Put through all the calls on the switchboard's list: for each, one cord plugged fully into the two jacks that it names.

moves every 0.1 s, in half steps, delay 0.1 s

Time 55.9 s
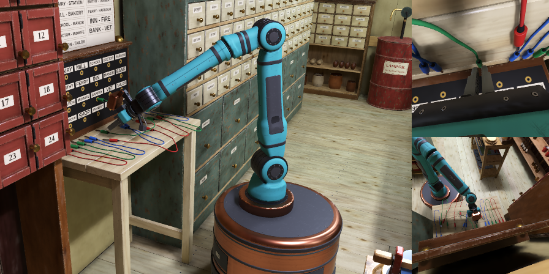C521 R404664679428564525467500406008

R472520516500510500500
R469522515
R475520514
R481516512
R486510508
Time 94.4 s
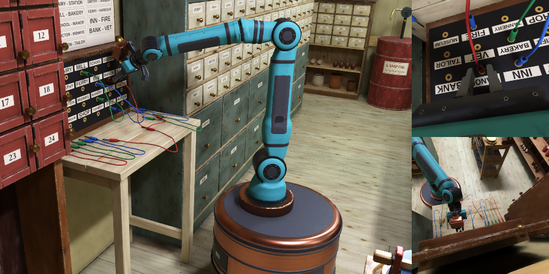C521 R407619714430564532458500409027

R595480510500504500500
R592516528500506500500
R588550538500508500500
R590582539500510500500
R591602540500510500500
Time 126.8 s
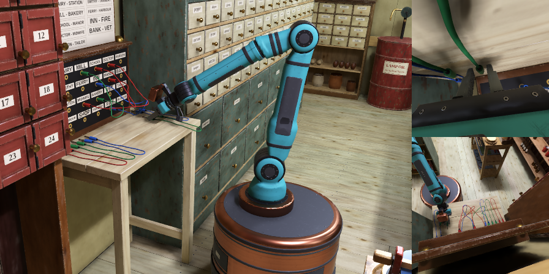C521 R441669731430564532459500409027

R501498502500500500473
hold
hold
hold
hold
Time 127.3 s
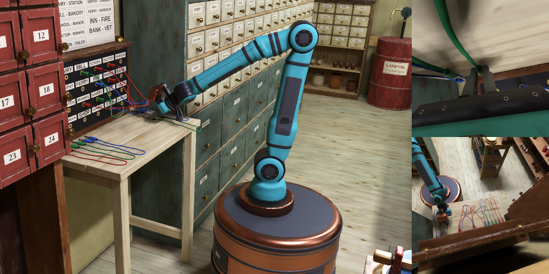C521 R440669732430564532459500409013

hold
R506472493498500501500
R505444487495500502500
R489410476485500507500
R470388468476500511500
R446376459467500515500
R432372452464500518500
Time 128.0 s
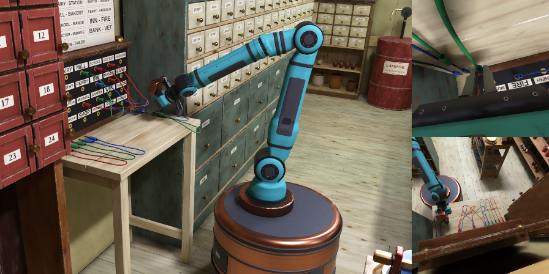C521 R439659729429564528458494409013

R422386437463500519500
R417410424466498518500
R410442420471498513500
R410468429478498510500
R417488454485500507500
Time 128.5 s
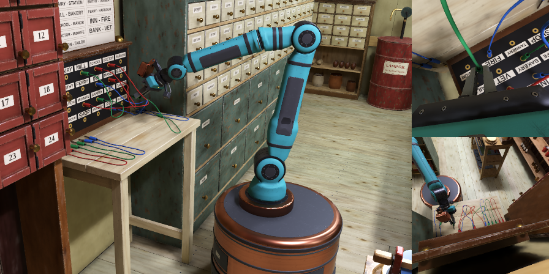C521 R425639717422561514460469413013

R432494481
R455496498
R474498505
hold
R496496502
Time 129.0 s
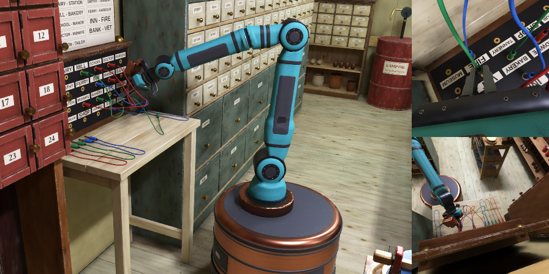C521 R412638712421560510461463416013

hold
hold
hold
R492498506
R481498511
R470498516
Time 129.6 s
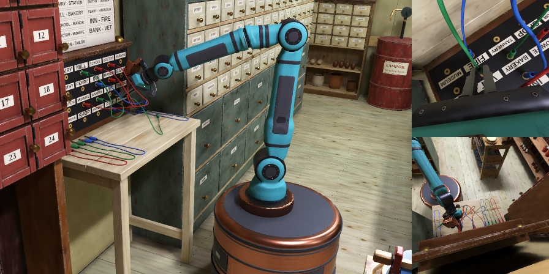C521 R411637713420560510461463416013

R464498518
R464496518
R464496518
R465498516
R465498516
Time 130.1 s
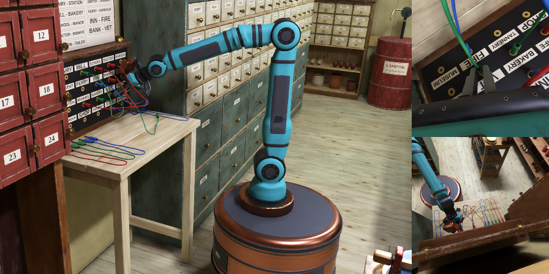C521 R404638716421560510461463416013

R471498513
R471498513
hold
hold
hold
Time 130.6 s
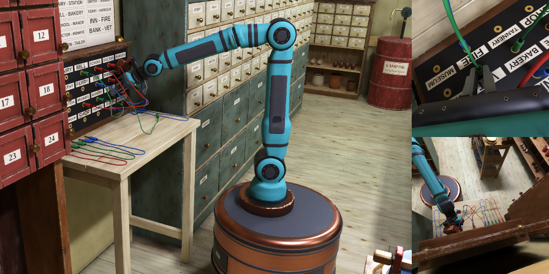C521 R401638717421561509461463416013

R495498504
R501498502502500504514
hold
R503498501
hold
R510494498
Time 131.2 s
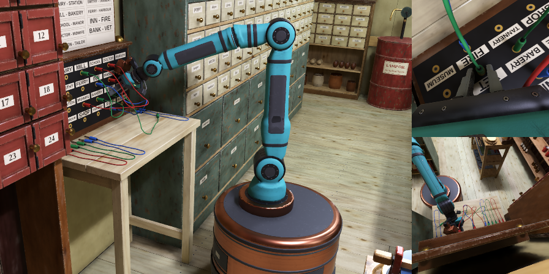C521 R400638718420560510462463415027

R526492490
R548488480
R574474469
R589460469502502499490
R600460492505504496500
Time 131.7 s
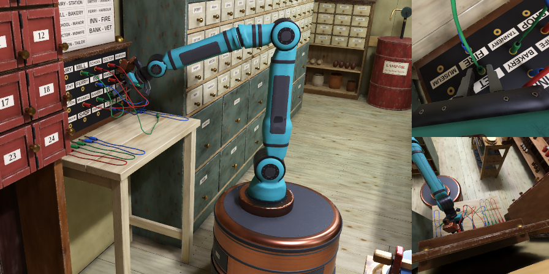C521 R407636714420559510462463415027

R605470523510508493485
R608498554517512488500
R609528568523516487500
R605564569526518485500
R598592559528518484500
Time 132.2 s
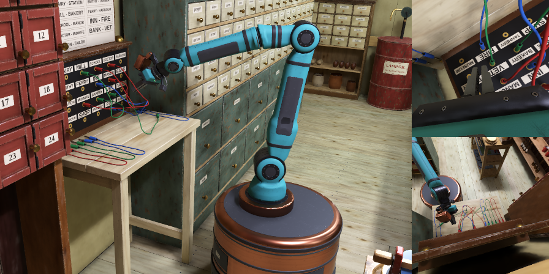C521 R425633719424562518456471415007

R594610551527518483500
R592618546527520482504
R587616543526526484500
R583606540524534485513
R562578530516546489500
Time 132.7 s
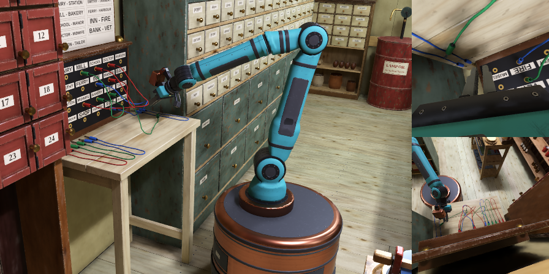C521 R445655730436565541442493419020

R540548520510558493505
R519520510505558496500
R508506503503550497500
R504500501501534498500
hold
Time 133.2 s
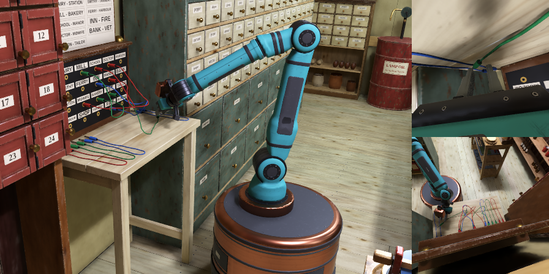C521 R451664734454564561420499441026

R503498499500510500500
hold
hold
hold
hold
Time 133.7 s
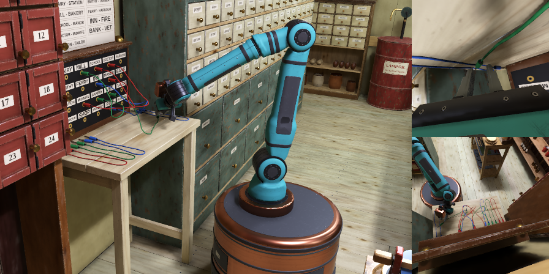C521 R451664734460564566414500448026

R495506511500506500500
R488512523500514500500
R481520531500516500500
R481522533500514500500
R485520528
R491516522
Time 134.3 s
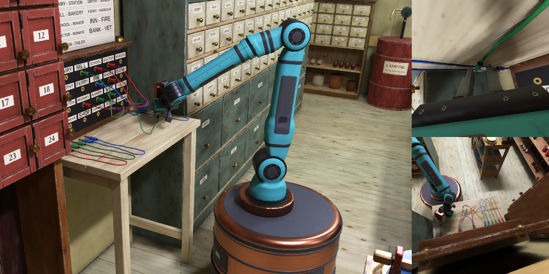C521 R449667738465564568411500455026

R495512515
R497508510
hold
hold
hold
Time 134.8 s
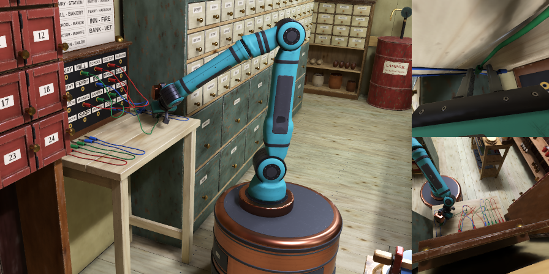C521 R447669741466564569410500456026

R502498501500500500474
hold
hold
hold
hold
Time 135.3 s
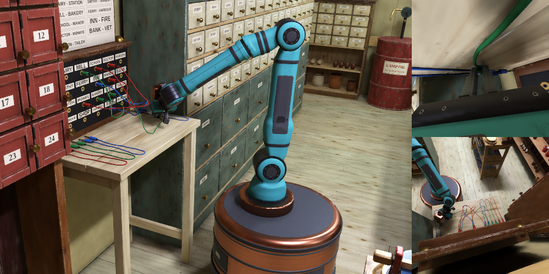C521 R447669741466564569410500455013

hold
R505476494500496500500
R507458486500488500500
R508452484500468500500
R505460487500446500500
R493462489499430502500
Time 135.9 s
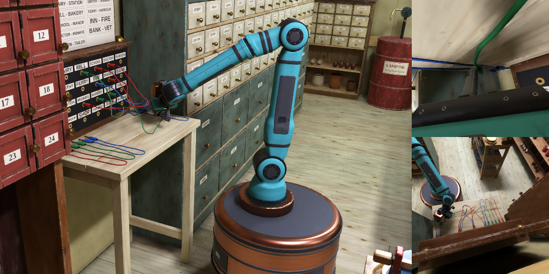C521 R448665739463564567413500451013

R483452486499424502500
R465422479499436502500
R453394476500452503500
R441374473501466502500
R438368473501474502500
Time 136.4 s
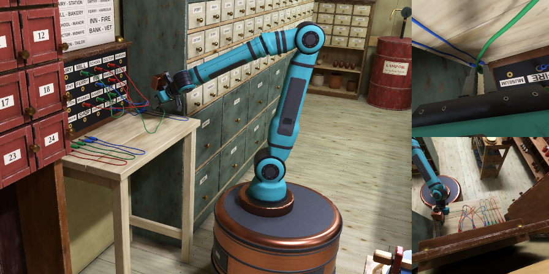C521 R444654736439565545441500419013

R438366472501478502500
R439370474499480503500
R436382482498482501500
R432402492500484500500
R436432502
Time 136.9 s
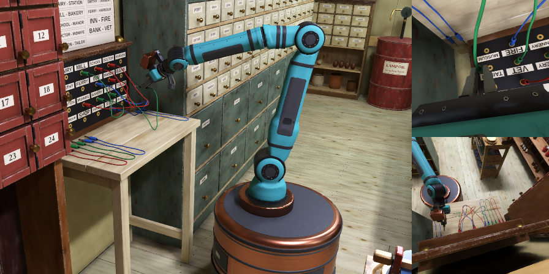C521 R432630731432564535454500411013

R444460509501494502500
R461480512
R477490508
hold
hold
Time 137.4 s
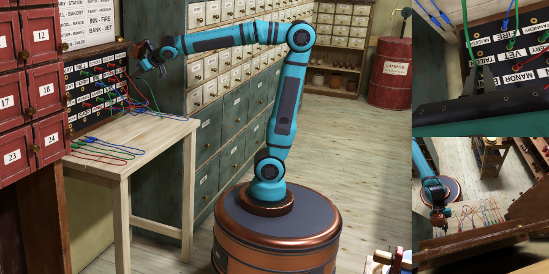C521 R421621733430564532458500409013

hold
hold
hold
hold
hold
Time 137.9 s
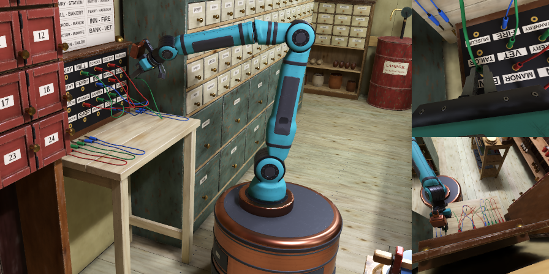C521 R421621733430564532458500409013

hold
hold
hold
R500498500
R491498504
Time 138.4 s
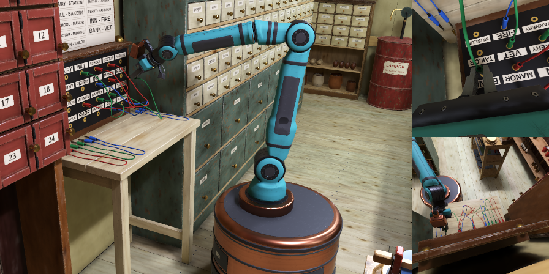C521 R421621733430564532458500409013

R481498511
R470498516
R466496518
R464496517
R465496516
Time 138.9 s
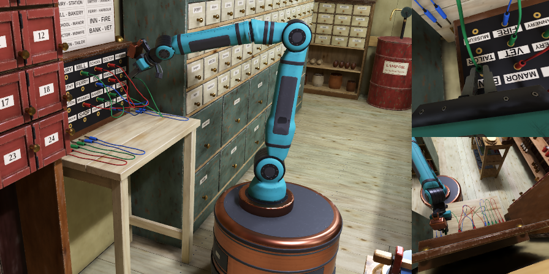C521 R416621735430564532458500409013

R465498516
R467498515
R471498513
R475498512
hold
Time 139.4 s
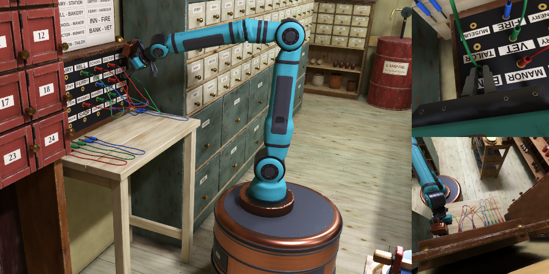C521 R411621737431565532458500409013

hold
hold
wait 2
R495498502
R500498500502500504514
hold
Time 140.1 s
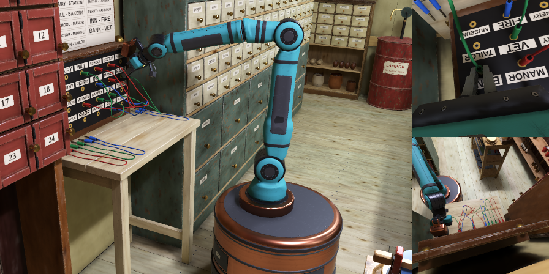C521 R411621737431565532458500409013

R504500500
hold
R512494497
R524494489
R544488480
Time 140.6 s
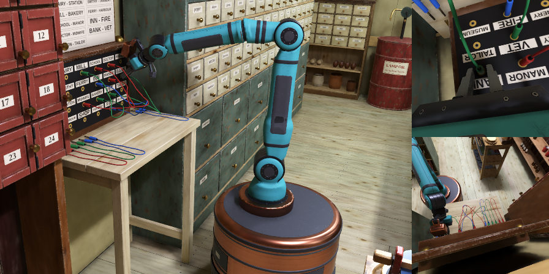C521 R411621737430564532458500409027

R566476472
R579464471500500500492
R584470490
R582486515499498498483
R578516546
